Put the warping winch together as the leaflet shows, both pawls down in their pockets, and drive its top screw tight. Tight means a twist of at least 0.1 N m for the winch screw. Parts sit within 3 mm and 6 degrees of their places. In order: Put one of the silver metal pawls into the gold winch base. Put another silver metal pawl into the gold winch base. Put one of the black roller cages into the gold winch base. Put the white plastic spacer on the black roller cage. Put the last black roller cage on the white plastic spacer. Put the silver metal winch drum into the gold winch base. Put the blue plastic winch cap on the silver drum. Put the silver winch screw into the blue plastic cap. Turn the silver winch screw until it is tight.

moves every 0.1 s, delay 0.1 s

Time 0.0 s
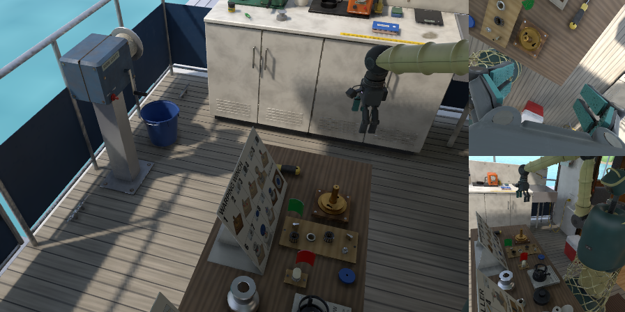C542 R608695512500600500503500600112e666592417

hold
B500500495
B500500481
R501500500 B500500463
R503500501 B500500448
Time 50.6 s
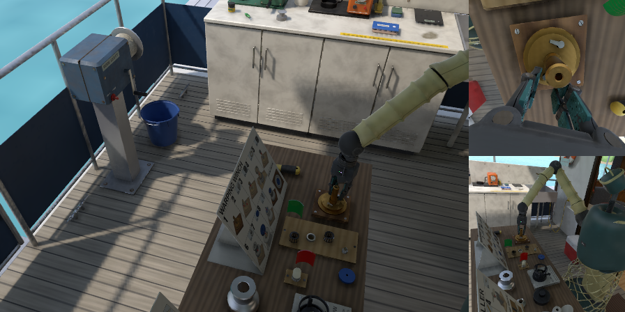C542 R597764494500600500423500564030e689629509

R500481500
R500472500
R501471499
R499471498500500499513e514493495
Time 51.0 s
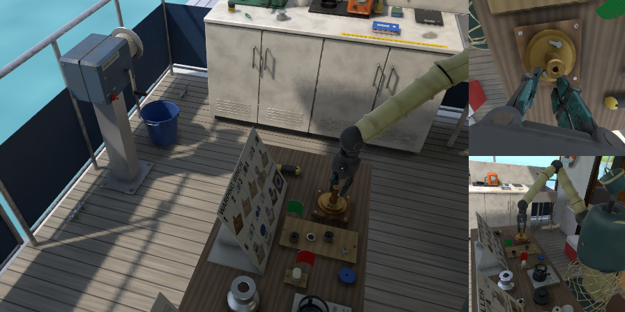C542 R597757494499600500423499564030e693627508

R496467496500501499500e512492494
R488468488500502500500e501490489
R476474477500503500500e483488484
R464488465500504499500e463489479
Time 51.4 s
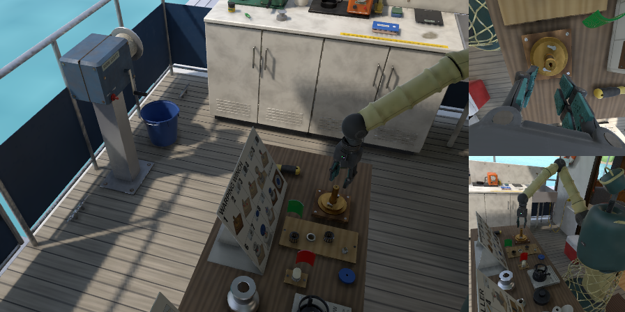C542 R595743492499600500424500565043e698623505

R456504457500505499500e446491476
R453515454500505500500e438495473
R452520453500505501500e437499471
R453522453500506501500e439504470
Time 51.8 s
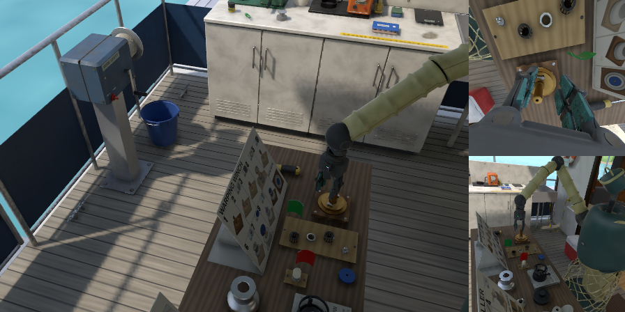C542 R575744472501600501430500571043e670619490

R453523454499506501500
R457525458499505501500
R464527465
R475525476500502501500
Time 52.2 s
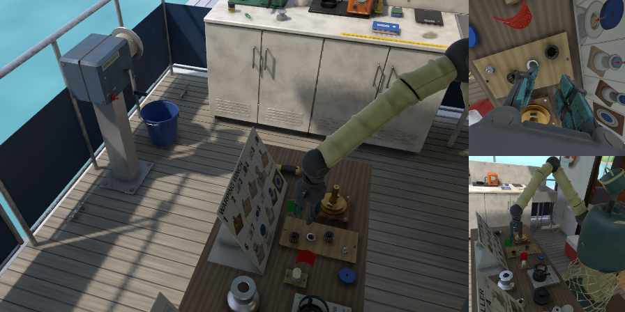C542 R559753455501600500435500576043e651622480

R487520488
R496513496
R499507499
R500503500
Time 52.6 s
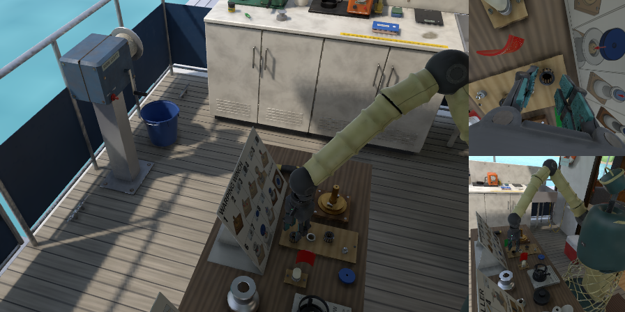C542 R552761448501600500436500577043e640626474

hold
hold
hold
hold
hold
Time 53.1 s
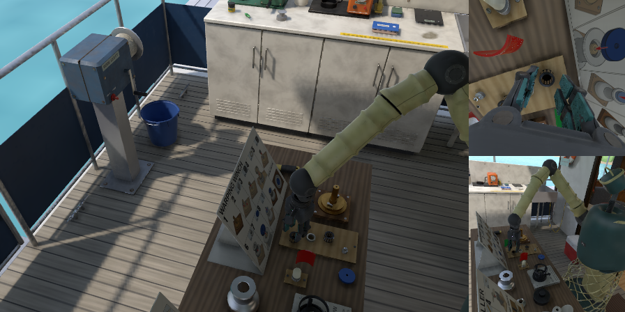C542 R552762448500600500436500577043e640626474

R500507500
R500514500
R500518500
R500515500
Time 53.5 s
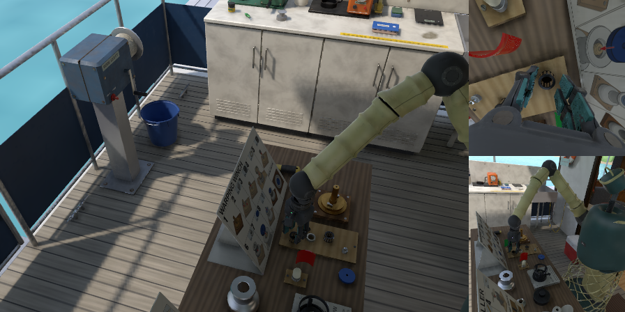C542 R552766448500600500436500577043e638627474

R500508500
hold
hold
R500500500500501500460
R500500500500501500460
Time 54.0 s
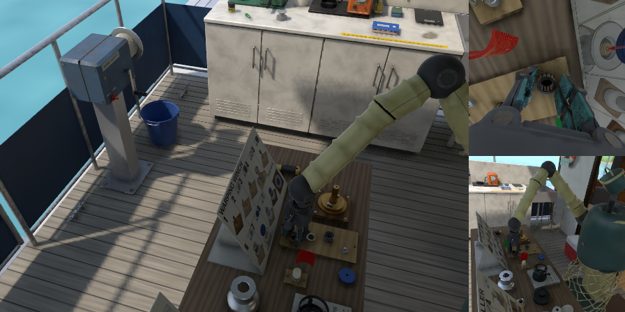C542 R552769448500600500436500577043e636629474

R500500500500500500460
R500500499500500500469
hold
hold
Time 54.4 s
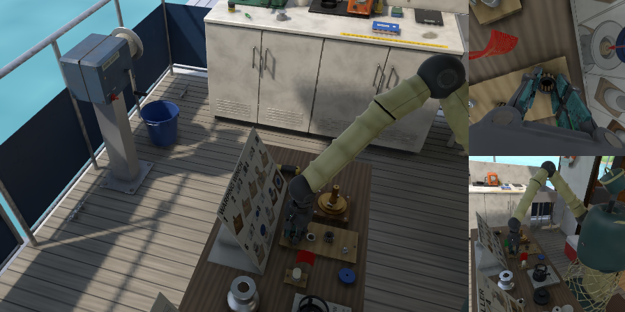C542 R552769448500600500437500578029e636629474

hold
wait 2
R501492500e506498505
R502484502
R509476508
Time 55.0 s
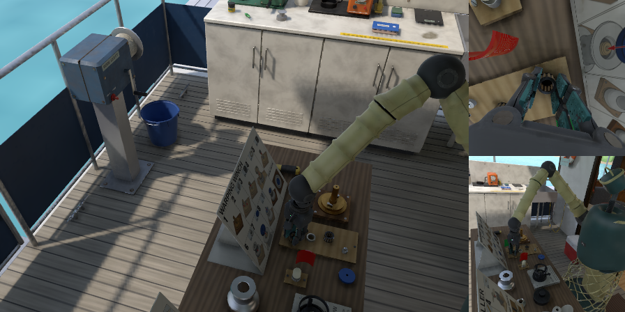C542 R552767448500600500437500578029e638628475

R518472516
R529469527
R538468535
R543468539
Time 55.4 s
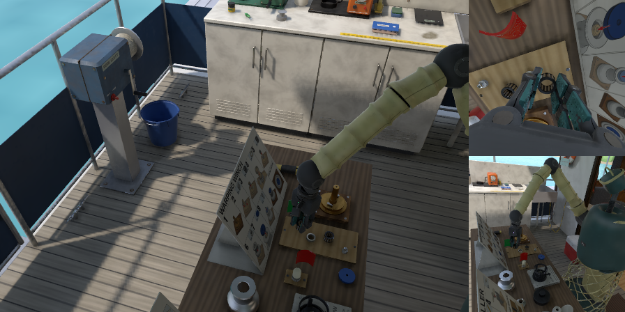C542 R559757455499600500437499578029e649623479

R544469540e561489527
R545470540
R544474540
R539481535
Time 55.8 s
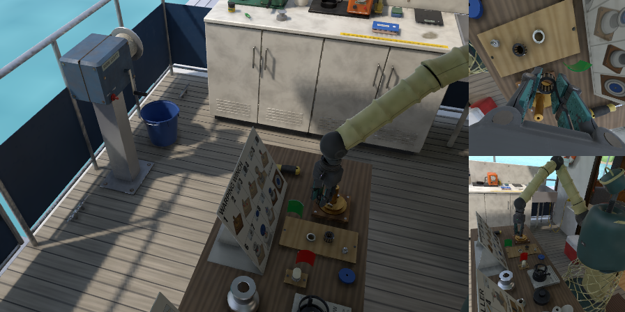C542 R579742475499600500437499578029e682617493

R532490529
R520501519
R509508509
R502508502
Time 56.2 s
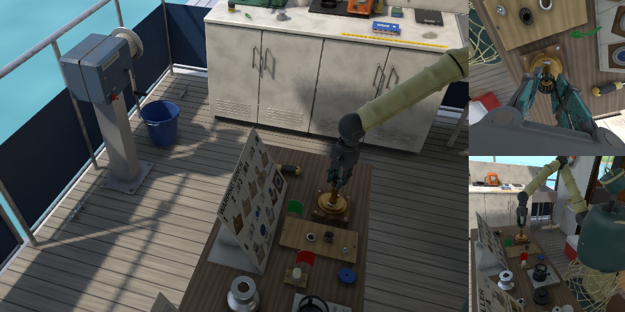C542 R591739485499600500437500578029e693617497

R500504500
R500501500
Re502503504
hold
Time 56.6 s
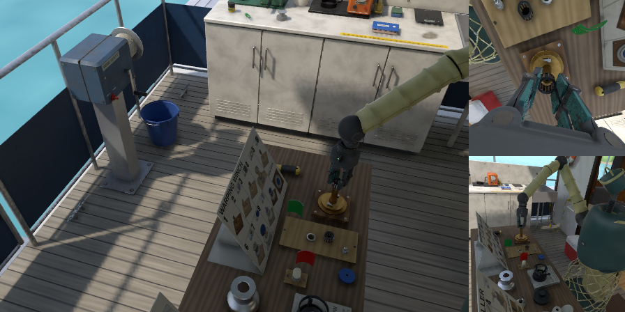C542 R591741486500600500437500578029e692618498

hold
hold
R500505499
R500512500
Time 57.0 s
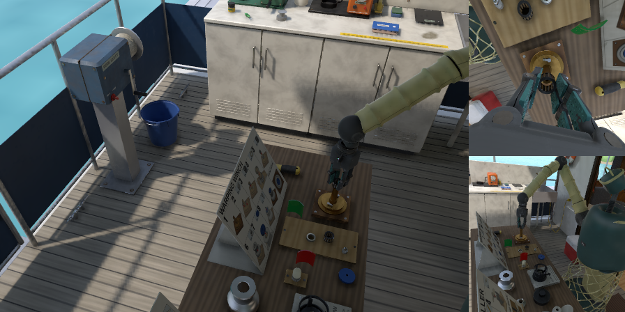C542 R591741486500600500437500578029e692618498

R500519500
R500523499
R500527499
R500528500
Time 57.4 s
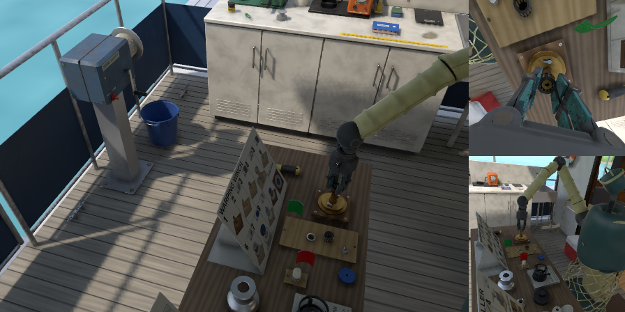C542 R591749486500600500437500578029e688620499

R500522500
R500514499
R500507499
R500503499
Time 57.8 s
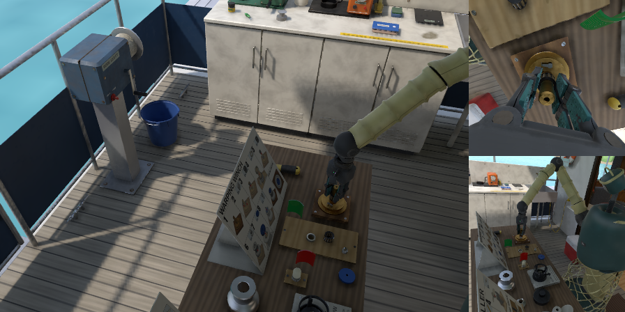C542 R591758486500600500437500578029e682622499

hold
hold
R500500500
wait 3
R500500499500500500515
hold
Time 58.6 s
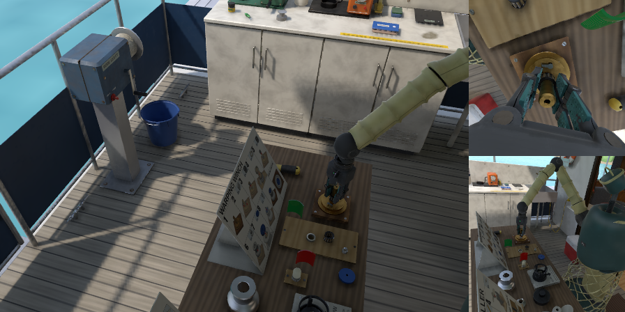C542 R591759486500600500437500578029e681622499

hold
hold
R500495500
R500485500
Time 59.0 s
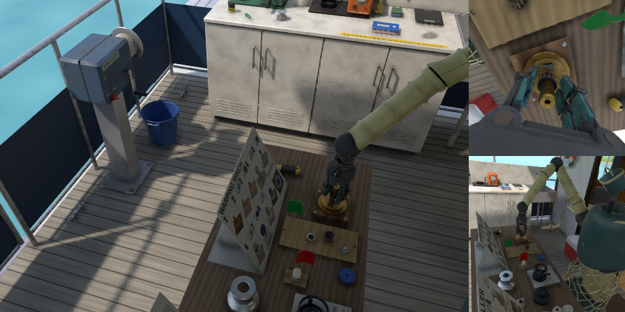C542 R591759486500600500437500578044e682622499

R499476500
R500470499
R499470498
R497473496500499500500
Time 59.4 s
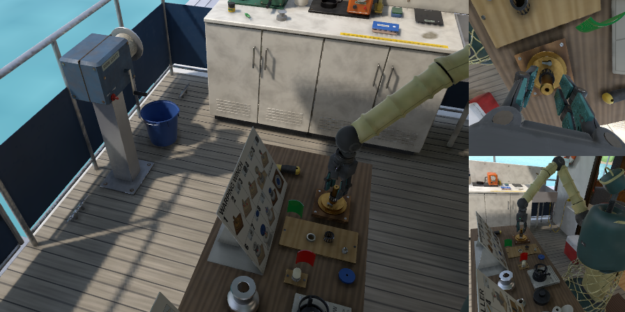C542 R591748486500600500437500578044e688619497

R492480490e503496496
R484490477e486496491
R475502464e468495483
R469513454e454497478
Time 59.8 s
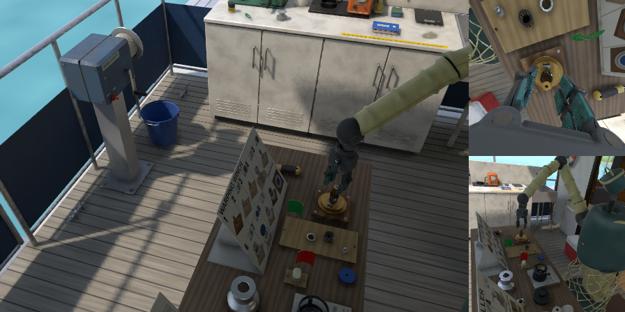C542 R588741481499600500436500577044e687617495

R466522451
R466528451
R470530455
R476529464
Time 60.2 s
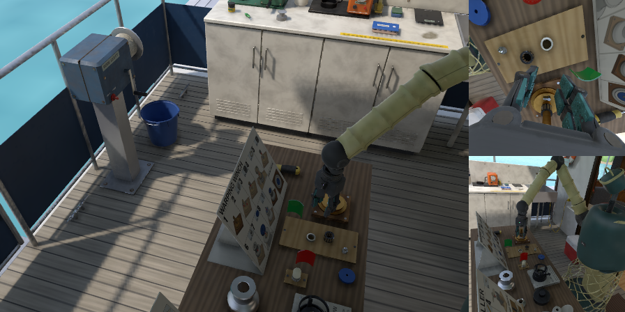C542 R574750461500600501436500577044e665616483

R483526476
R491520488
R497513495
R500507498
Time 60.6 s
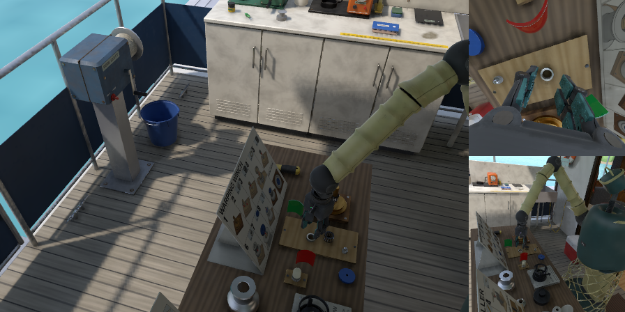C542 R567761449500600500436500577044e649620475

hold
R500501500
hold
hold
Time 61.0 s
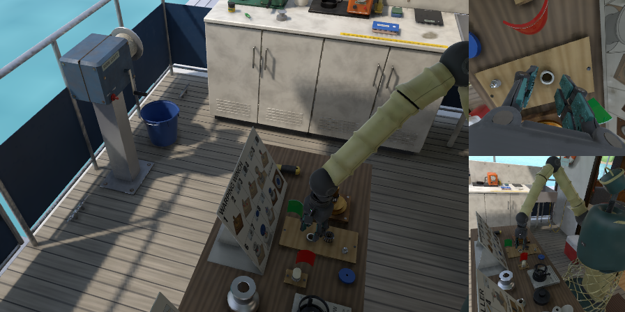C542 R567763449500600500436500577044e649620475

R500500500
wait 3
R500508500e496505503
R500517501
R500520501
R500517500
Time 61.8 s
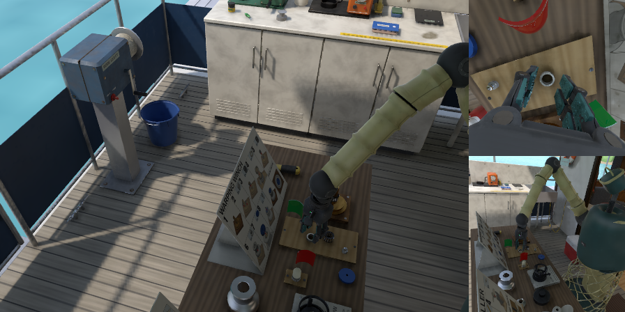C542 R567766449500600500436500577044e647622476

R501510500
hold
hold
R500499499500501500460
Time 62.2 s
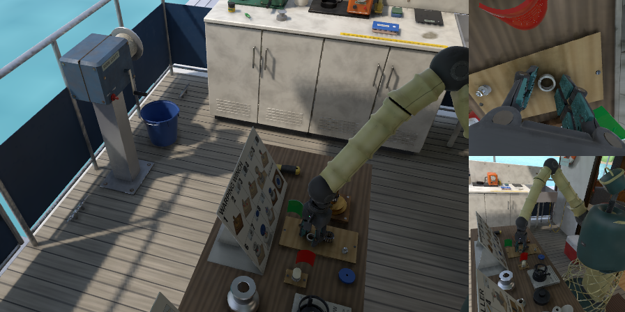C542 R567771449500600500436500577044e644624476

R499499499500501500460
R499500500500500500460
R500500500
hold
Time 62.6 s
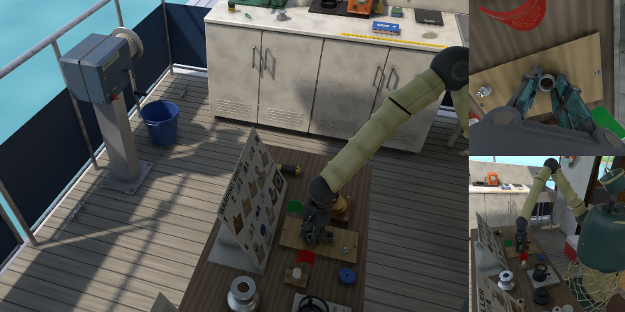C542 R567771449500600500437500577029e644624476

hold
hold
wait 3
R500493500
R501484501
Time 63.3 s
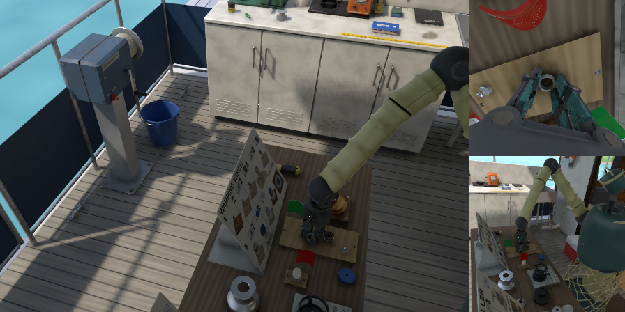C542 R567771449500600500437500577029e644624476

R503476504
R507471509
R515466521
R523463532e548489524
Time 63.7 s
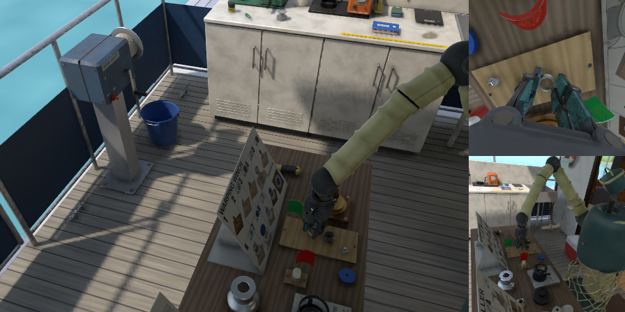C542 R569760452500600500437500577029e656619479

R528464540e553492528
R531469544e554495526
R531473545e553498524
R531476544
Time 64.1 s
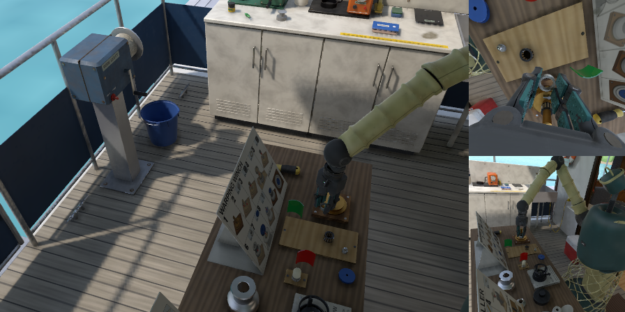C542 R579747467499600499437500577029e674616489

R527486538
R520496529
R511504518
R505508508
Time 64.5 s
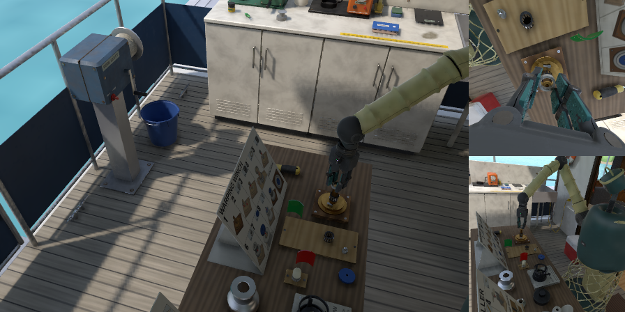C542 R590740484499600499437500577029e691617497

R502507502
R500504500
hold
hold
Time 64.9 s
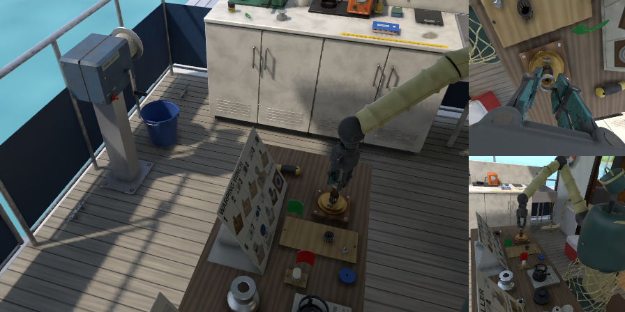C542 R591743486500600500437500577029e691618497

hold
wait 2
R500506499
R500512499
R500519500e491506505
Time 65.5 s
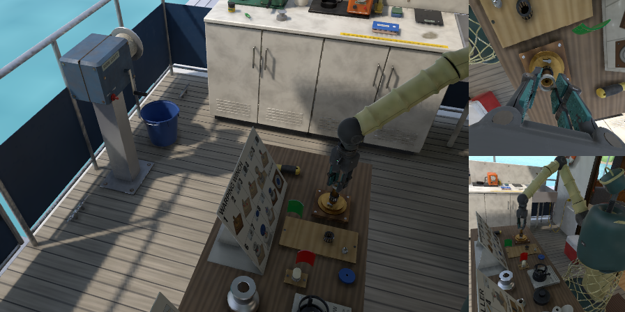C542 R591744486500600500437500577029e690618497

R500523500
R500521500
R500515499
R500508499
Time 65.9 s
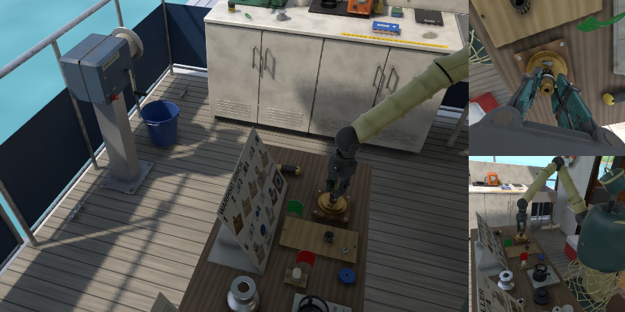C542 R591754486500600500437500577029e685621499

R500503499
hold
hold
R500500500
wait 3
R500500499500500500515
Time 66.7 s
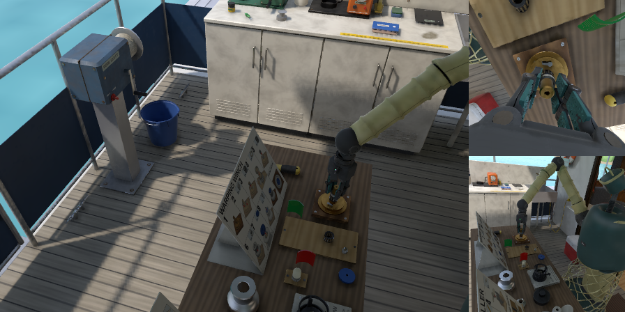C542 R591754486500600500437500577029e684621499

R500500499500500500513
hold
hold
R500496500
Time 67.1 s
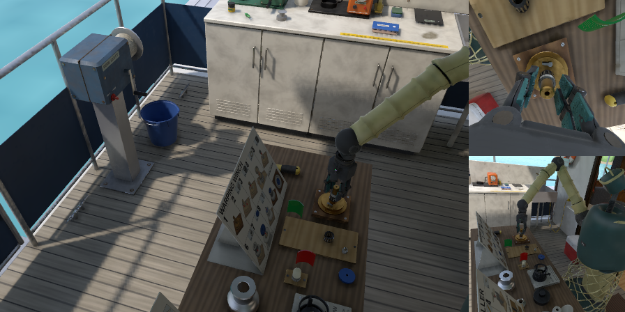C542 R591754486500600500437500577042e684621499

R500486500
R500476499
R500467499
R499467499
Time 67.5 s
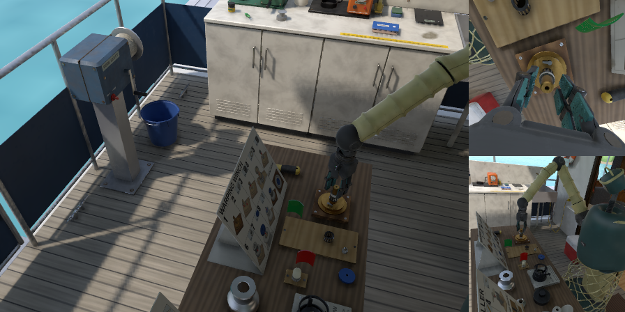C542 R591749486500600500437500578042e688619498

R498475497
R497487490e502497496
R494499477e490496492
R490510464e477494486
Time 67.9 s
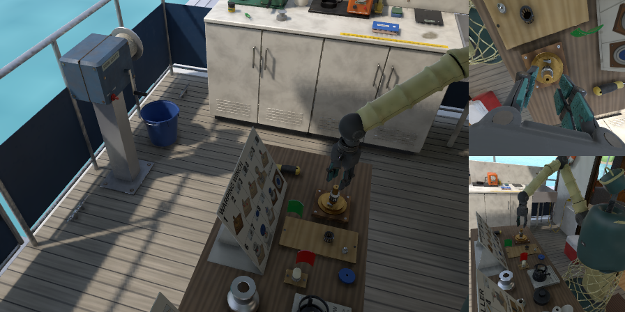C542 R591738484500600500437500578042e692617496

R487519454e465493480
R485526448e458495476
R486531447e454497474
R488532453e455500475
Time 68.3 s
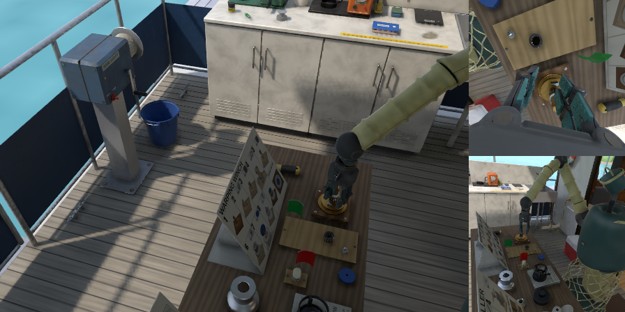C542 R585747463500600501437500577042e673614484

R490530464e461503480
R494526476e470505487
R497519488e482505494
R499512496
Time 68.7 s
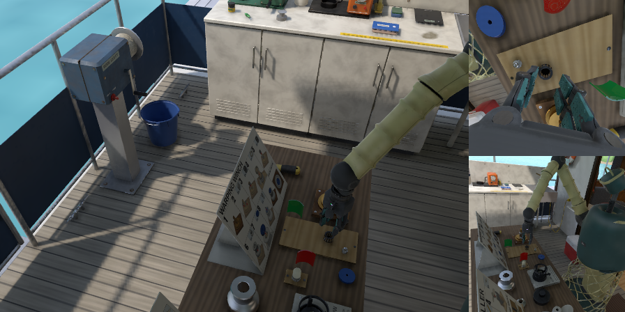C542 R582758450500600501437500577042e661614477

R500507499
hold
hold
R500500500
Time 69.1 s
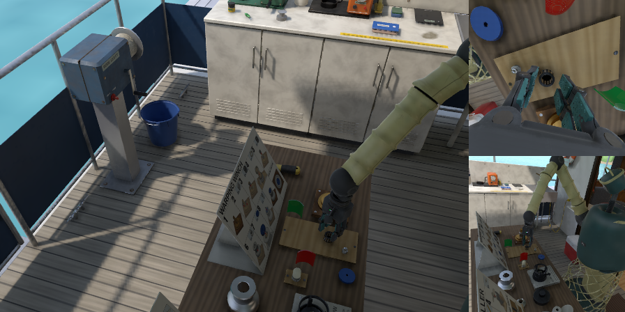C542 R582762449500600500437500577042e658616477

hold
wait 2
R500507500
R500514500
R500518500
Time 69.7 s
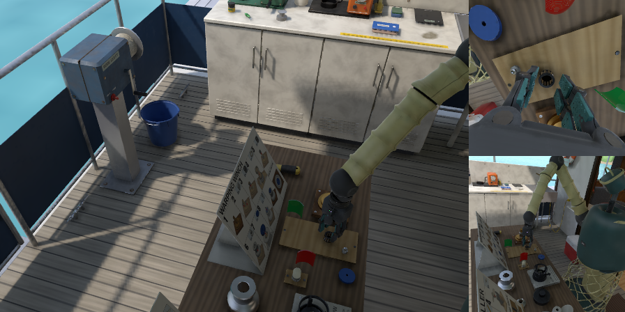C542 R582765449500600500437500577042e656617476

R501515500
R501508500
hold
hold
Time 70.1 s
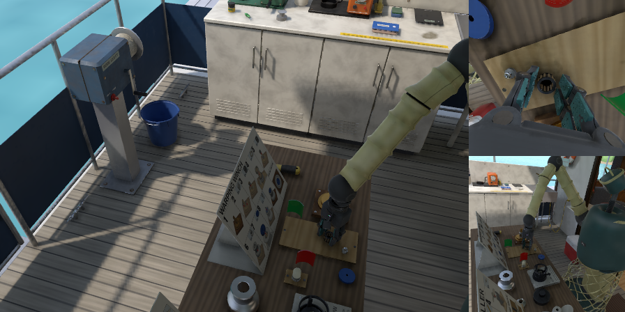C542 R582769449500600500437500577042e653618475

R500500500500500500460
R500500500500500500460
R500500500500500500460
R500500499500500500470
hold
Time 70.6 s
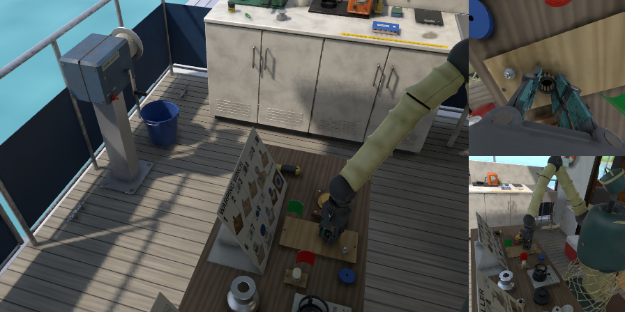C542 R582769449500600500437500577029e653618475

hold
R500500500
hold
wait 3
R500490500
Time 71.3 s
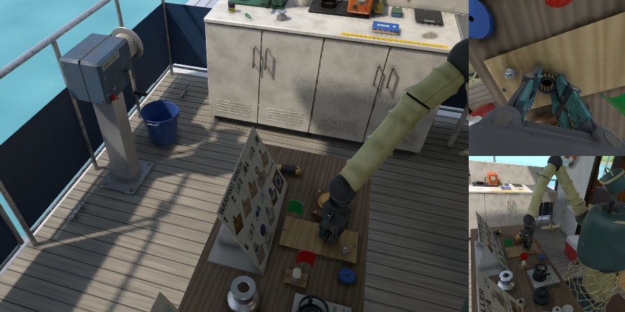C542 R582769449500600500437500577029e653618476

R500480500
R501476500
R501477503
R502472512e527495513
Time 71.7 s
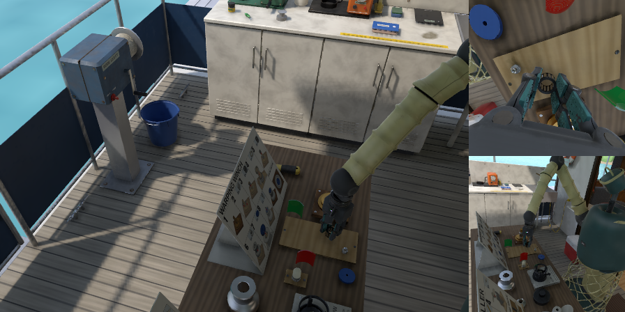C542 R582760449500600500437500577029e660615477

R506465523e537495520
R511462537e545497524
R513465547e547501526
R514470552e545505526
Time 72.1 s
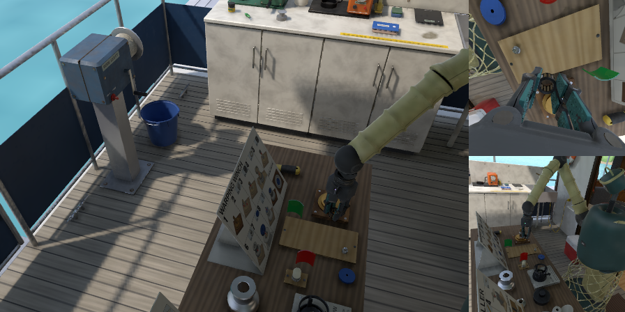C542 R586745464499600499437500577029e679614487

R514476553e539506523
R512486546e529507519
R509496535e518507514
R505504521
